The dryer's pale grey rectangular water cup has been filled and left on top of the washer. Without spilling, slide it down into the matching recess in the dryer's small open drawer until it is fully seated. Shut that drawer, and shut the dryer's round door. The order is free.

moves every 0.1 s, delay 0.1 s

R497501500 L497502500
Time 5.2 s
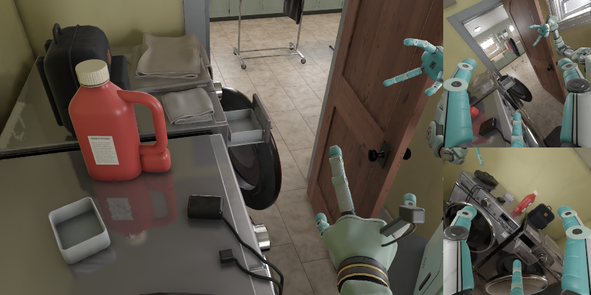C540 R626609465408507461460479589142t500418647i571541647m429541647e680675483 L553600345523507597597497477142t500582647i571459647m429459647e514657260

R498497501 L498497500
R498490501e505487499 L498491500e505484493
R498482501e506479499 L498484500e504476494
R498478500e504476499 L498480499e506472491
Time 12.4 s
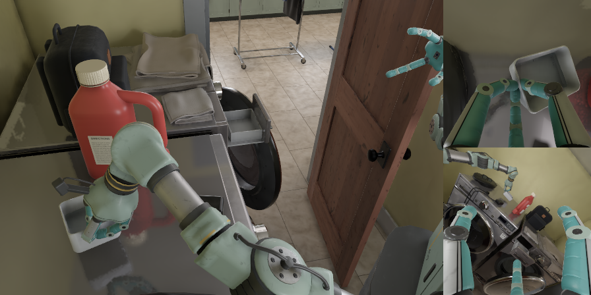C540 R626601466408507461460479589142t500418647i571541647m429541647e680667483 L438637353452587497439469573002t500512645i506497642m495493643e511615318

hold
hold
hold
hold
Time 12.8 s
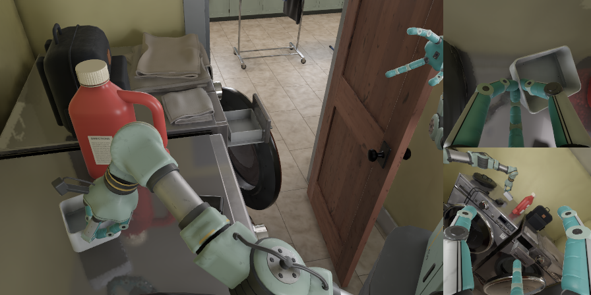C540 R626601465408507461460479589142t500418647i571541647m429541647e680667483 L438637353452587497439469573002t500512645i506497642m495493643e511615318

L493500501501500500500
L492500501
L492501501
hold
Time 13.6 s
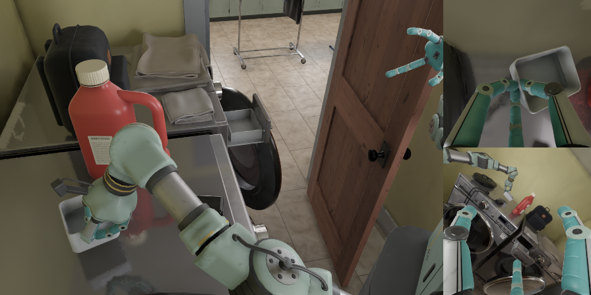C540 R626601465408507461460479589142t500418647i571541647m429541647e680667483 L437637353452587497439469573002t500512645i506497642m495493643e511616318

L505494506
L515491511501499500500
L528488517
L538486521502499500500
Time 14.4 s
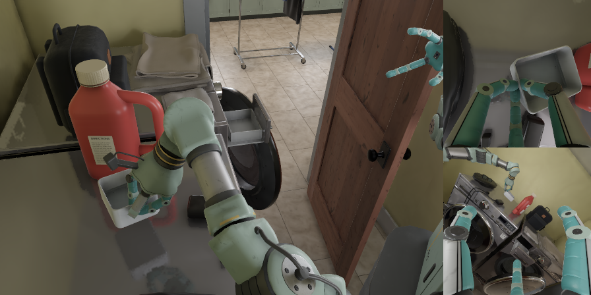C540 R626601465408507461460479589142t500418647i571541647m429541647e680667483 L462630366450587498438466571002t500512645i506497642m495493643e514608312

L553497525503500500500
L552498526503501500500
L551501528502501500500
L549503533503502500500t500489494i491505495
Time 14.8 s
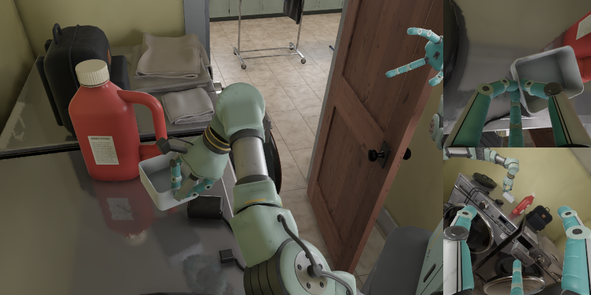C540 R626601465408507461460479589142t500418647i571541647m429541647e680667483 L483629375449586501439463570002t500512645i506497642m495493643e517605313

L544505539503502501500e508491517
L534508546504502501500
L521512553504501501500
L509516556504500500500
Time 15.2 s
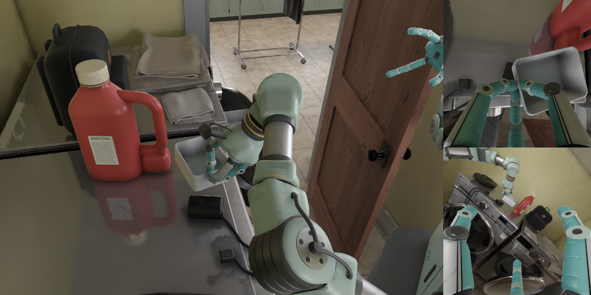C540 R626601465408507461460479589142t500418647i571541647m429541647e680667483 L498632394448585506441459569002t500511645i506497643m495493643e518605325

L500520556504499500500
L495524548504499501500
L495529532e502507515
L496530516e497506501
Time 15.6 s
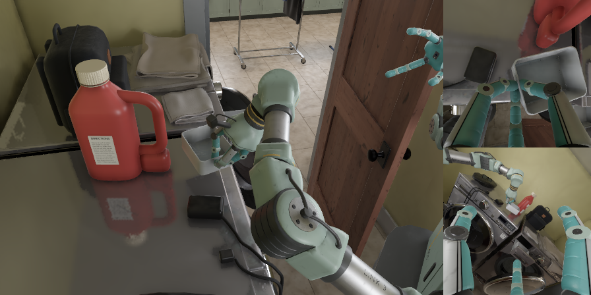C540 R626602466408507461460479589142t500418647i571541647m429541647e680667483 L497640409447584508440456567002t500511645i506497643m495493643e520611339

L497528505
L498523501
L498516500
L498510501
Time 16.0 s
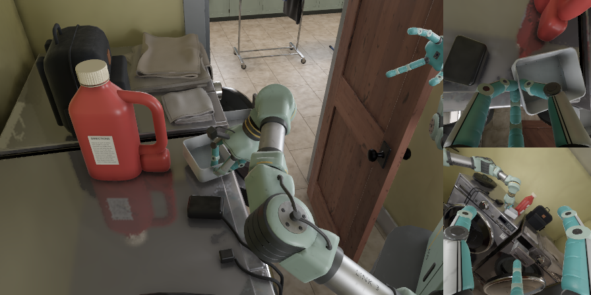C540 R626601465408507461460478589142t500418647i571541647m429541647e680667483 L497648410447584509441455567002t500511645i506497643m495493643e517616339

hold
hold
Lm508508494
L498501501
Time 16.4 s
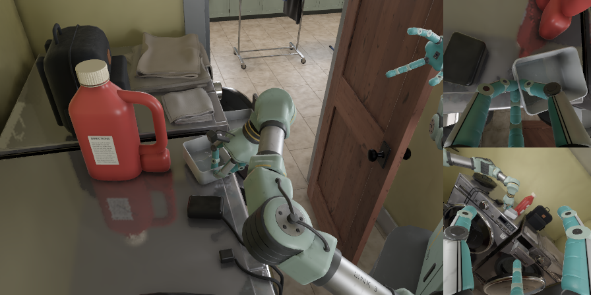C540 R626601466408507461460479589142t500418647i571541647m429541647e680667483 L497649410447584509441455567002t500511645i506497643m495493643e517616339

hold
hold
hold
hold
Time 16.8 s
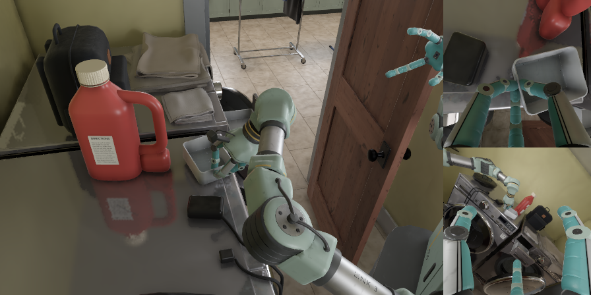C540 R626601465408507461460479589142t500418647i571541647m429541647e680667483 L497650410447584509441455567002t500511645i506497643m495493643e517616339

hold
hold
hold
hold
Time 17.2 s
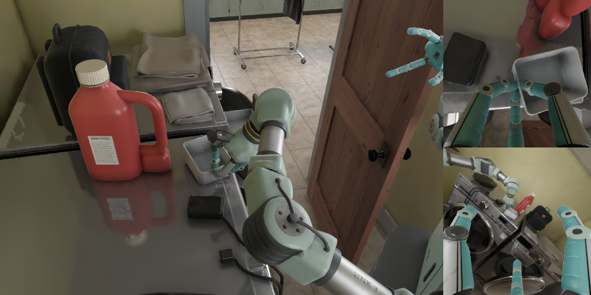C540 R626601466408507461460479589142t500418647i571541647m429541647e680667483 L497650410447584509441455567002t500511645i506497643m495493643e517616339

hold
L497501502498500499500
L496501504495500498500
L496501505493500497500
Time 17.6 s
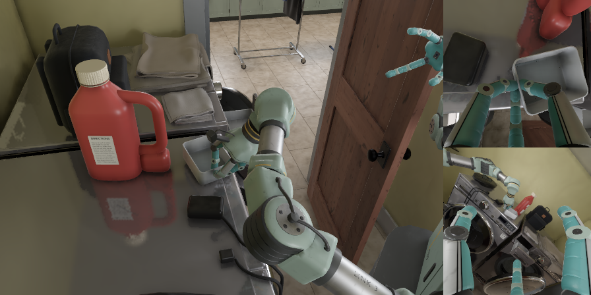C540 R626601465408507461460479589142t500418647i571541647m429541647e680667483 L497649410448585507440458568002t500511645i506497643m495493643e518616341

L497501505493500497500t500492496i493504496m506506496
L497501504495500497500t500497499i498501499m502502499
Lt500501500i501500500m499500500
Lt500502500i502499500m498499500
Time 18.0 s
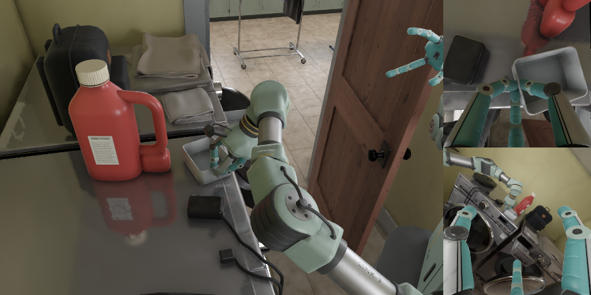C540 R626601466408507461460479589142t500418647i571541647m429541647e680667483 L497649411451587501439465571003t500512645i507497643m495493643e521614345

Lm498499500
hold
R496500500499500499500t500502500i499499500m501499500 L497500501i500499500m499500500
R489502497496501497500t500506502i492495503m508495503 L498494502m499500500
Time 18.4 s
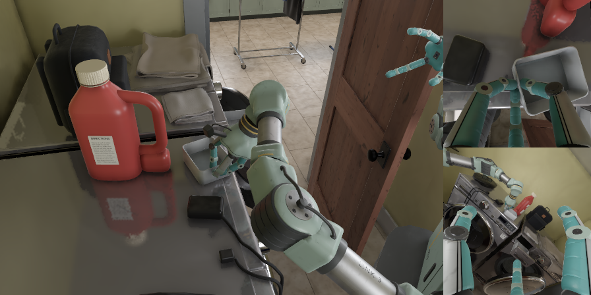C540 R626601465408507461460479589142t500419647i570541647m430541647e680667483 L496650411451587501439465571006t500514645i508496643m493492643e521614345

R480504493491503493500t500503500i498499500m502499500 L498485501t500502500i501499500m497499500
R467507487485505489500t500503499i497499499m503499499 L499474499500501501500
R458509483480508485500t500506499i496498498m504498498 L500467493498503501500t500503500i504498501m496498501
R453510480477510484500t500503501i496498501m504498501e501487501 L506466474494509504500t500506501i508495502m492497502
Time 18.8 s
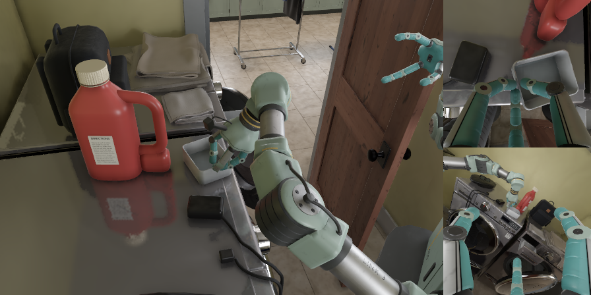C540 R616604462407513465464499593133t500425647i564537647m436537647e679666483 L497641411450586501440464572011t500516645i510495643m490491643e524609344

R452509479476511483500t500512502i485491503m515491503e500482502 L512471453490515507500t500506501i508495503m492498503
R453509479476512483500t500504500i497498500m503498500 L517477437487520510500t500510501i511493502m488496502
R454509479477514484500t500507498i497498498m503498498 L519480430486522511500t500505501i506496502m493498502
R455509480477516484500t500505499i497498498m503498498 L520482429485522511500t500510500i510494501m490495501
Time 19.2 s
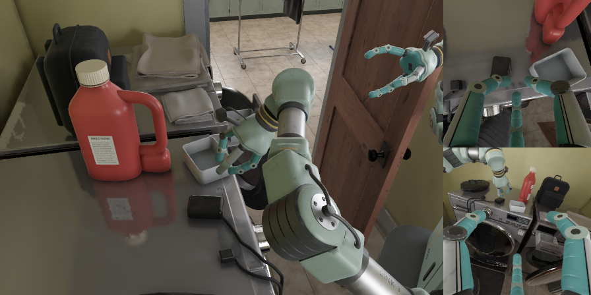C540 R600608454407524474483533593116t500433647i557533648m443533648e677658485 L503631391440580501462470588033t500525646i521488646m479487646e523598324

R456509482477516485500t500501500i499499500m501499500 L520482430485522511500t500504500i505497500m496498500
R456510484477517485500t500510501i485491501m515491501 L520483431485522511500t500510500i510494500m490495500
R456511485477518486500t500503499i495497499m505497499 L519484432484522511500e522483421
R456511483478519486500t500509499i493496499m507496499 L518485437485521510500
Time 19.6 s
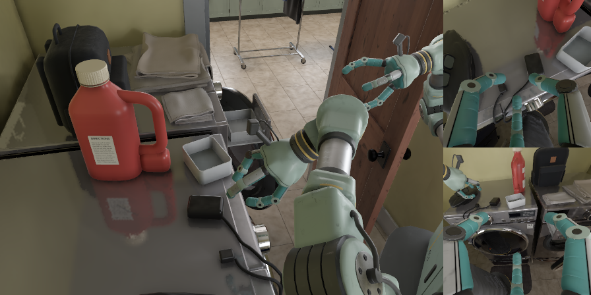C540 R584612447408537485510559580095t500442647i547527648m453527648e662649487 L511624364430571506493485599054t500535647i530483647m470483646e527591298

R455510481478519487500t500507499i498499499m502499499 L516486444487518509500
R454510479478519488500t500508500i496498500m504498500 L511489457490514506500
R452511479478520488500t500507500i493496500m507496500 L507493470493509504500
R449513478478520489500t500507500i491495500m509495500 L502497485496505502500
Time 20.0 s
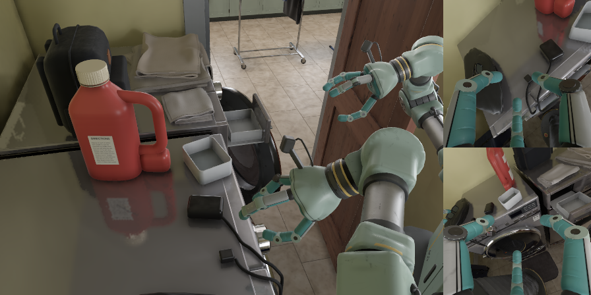C540 R568617440413549495538575554084t500450647i543525647m457525647e642640486 L517619347424565511513499599059t500537647i532481647m468481646e533592279

R445514478478520489500t500511500
R441516476478520490500t500512500i490495500m510495500e440476479
R439517475478521490500t500505499i492496498m508496498
R439517472478521491500t500513497i480489494m520489494 L499500502
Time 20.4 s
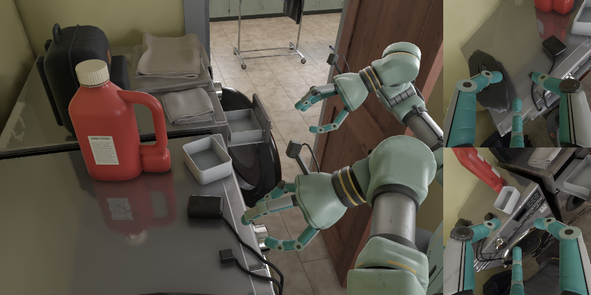C540 R548623431420560501559578520059t500462646i532519646m468519646e619634479 L517619346424564511515500599059t500537647i532481647m468481646e533592277

R440516472479522490500t500506500i496497500m504497500
R444515473480522490500t500509501i494496502m506496502
R447514475481522489500t500502502i501500503m499500503e458478464
R451513478481522490500t500503501i497498501m503498501e463480464
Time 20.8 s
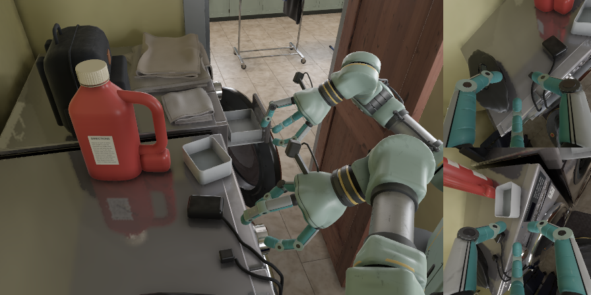C540 R527629421430571505570569481040t500472646i524514647m476514647e599629466 L517618345424564511515500599059t500537647i532481647m468481646e534591277

R454513481481523490500t500502499i497498499m503498499e469479464
R458513483481523490500t500511496i486492494m514492494e472481464
R460512485481523490500t500504499i496498499m504498499
R462510486482522491500t500508498i490494496m510494496
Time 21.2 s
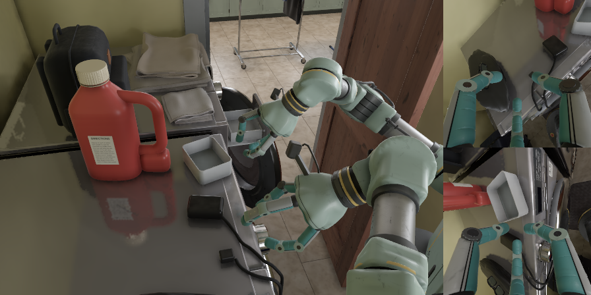C540 R512633414442582505567551446021t500479644i515509644m485509644e586625452 L517618345424564511515500599059t500537647i532481647m468481646e534591277

R465509487483521492500t500496502i506504503m494504503e481486466
R473507490486517494500t500496502 L500501502
R481505493490512496500
R489503498494506498500
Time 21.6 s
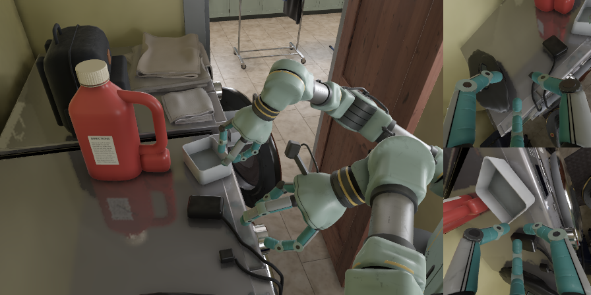C540 R502636409451587502556533424031t500476646i520512646m480512646e579623440 L517619345424564511515500599059t500537647i532481647m468481646e534592277

hold
hold
R498500503500500500500
hold
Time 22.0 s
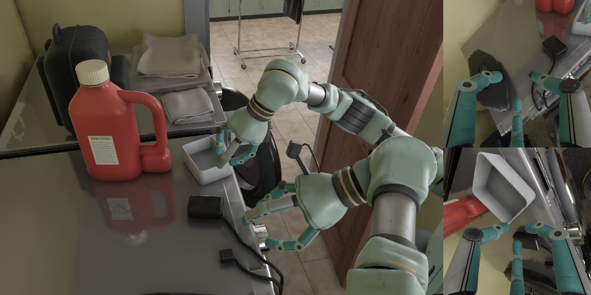C540 R501636408452588501555531422033t500475647i521512646m479512646e578623439 L517618345424564511515500599059t500537647i532481647m468481646e534591277

hold
hold
R498501501
L500500504
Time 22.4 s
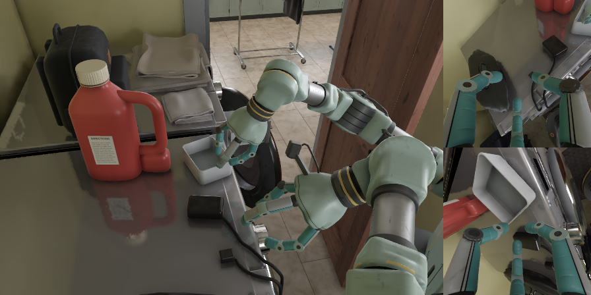C540 R501636408452588501555531422033t500475647i521512646m479512646e578623439 L517619345424564511515500599059t500537647i532481647m468481646e534592277

L501499505
hold
L500500504
hold
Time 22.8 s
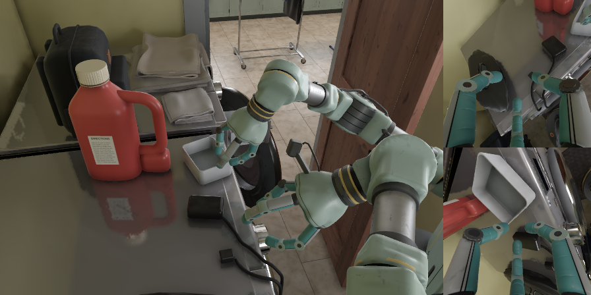C540 R501637408452588501555531422033t500475647i521512646m479512646e578623439 L517618346424564511515500599059t500537647i532481647m468481646e534591278

hold
hold
R494504502503503497500
R491509503506505495500t500501500i500499500m500499500
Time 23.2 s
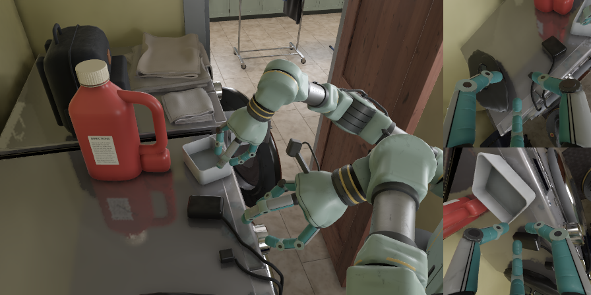C540 R501637409453588502554531422033t500475647i521512646m479512646e578623438 L517618346424564511515500599059t500537647i532481647m468481646e534591278

R486516503508507492500t500504499i495497498m505497498
R485520504508506492500t500503500i497498500m503498500
R485522504505505494500t500502499i497498499m503498499
R487521505t500502501i499500501m501500501
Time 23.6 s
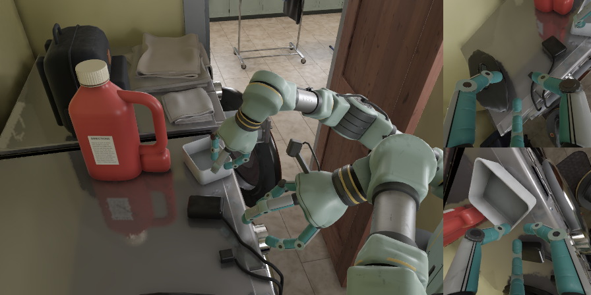C540 R497644409462591514551534421026t500479646i518510646m482510646e574621429 L517618345424564511515500599059t500537647i532481647m468481646e534591278

R490518505501501500500t500501500i499500500m501500500
R492513506t500504499i495497498m505497498
R495507505t500501500i499499500m501499500
Rt500504498i496497498m505497498
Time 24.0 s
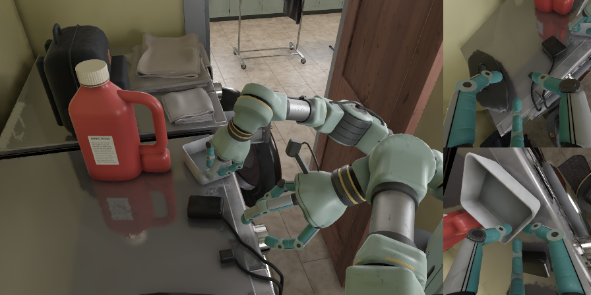C540 R495649411462591515551535421019t500482646i515509645m485509645e573625429 L517618346424564511515500599059t500537647i532481647m468481646e534591278

Rt500507497i492495496m508495496
Rt500506498i493496497m507496497
Rt500505498i494496497m506497497
Rt500504498i496497498m504498498
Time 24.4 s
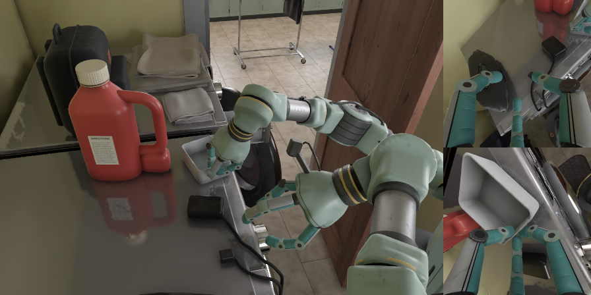C540 R495649411462591516550535421006t500487644i508506642m492505642e573625429 L517618345424564511515500599059t500537647i532481647m468481646e534591278

Rt500505498i496496498m504498498
R497500502m503498499
R499495501
R502489500t500505498i496496498
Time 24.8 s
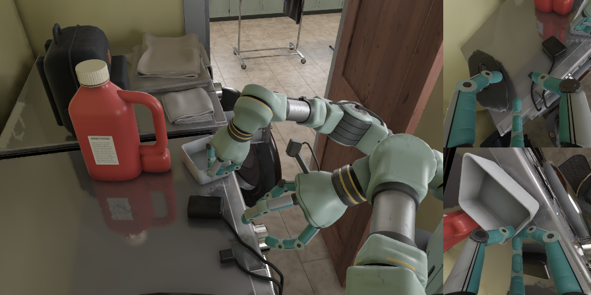C540 R495649411462591515551535421004t500487644i507506642m494504642e573625429 L517618346424564511515500599059t500537647i532481647m468481646e534591278

R505482498m503498499
R506478498t500506498
R507476497t500507497
R507478498t500508497
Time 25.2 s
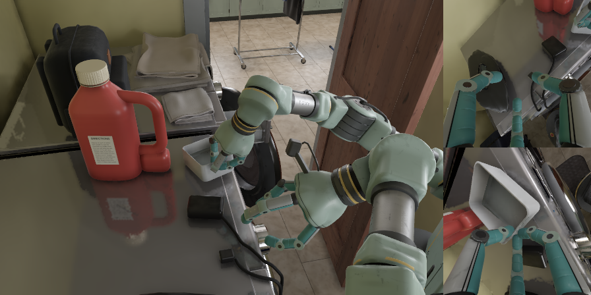C540 R498641409462591515551535421004t500486645i506506643m494504642e575619428 L517618346424564511515500599059t500537647i532481647m468481646e534591278

R505482498t500509496i497495498
R502488500
R499494501i497494498m504497498
hold
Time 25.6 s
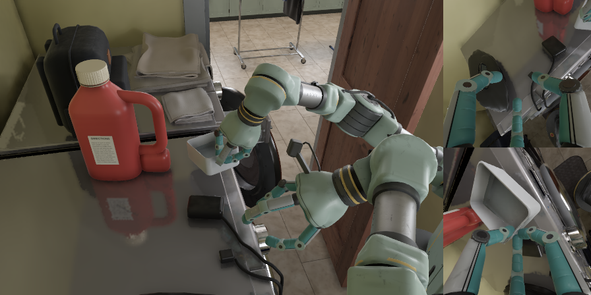C540 R500636408462591515551534421004t500487645i506507643m494504642e576616427 L517618346424564511515500599059t500537647i532481647m468481646e534591278

R497499502
hold
hold
R502498509500501500500
